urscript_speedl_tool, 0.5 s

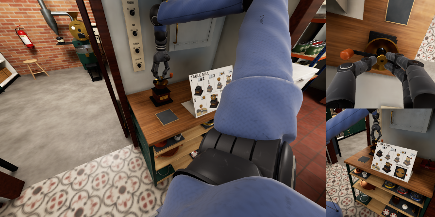R -16 356 793, -1 100 0, -82 -1 -58, 21, tips 0 -22 176, 15 22 178, -15 21 177. Base. Head -46 40. Camera 578, 0 65 76, 100 0 0

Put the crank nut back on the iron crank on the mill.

speedl(in_tool([0.005, 0.001, 0.001, 0.01, 0.02, 1.76]), a=5)
rq_move(246)
set_thumb([0.000, 0.000, 0.000])
set_index([0.000, 0.000, 0.000])
set_middle([0.000, 0.000, 0.000])
set_base([0.000, 0.000, 0.000])
set_head([0.00, 0.00])
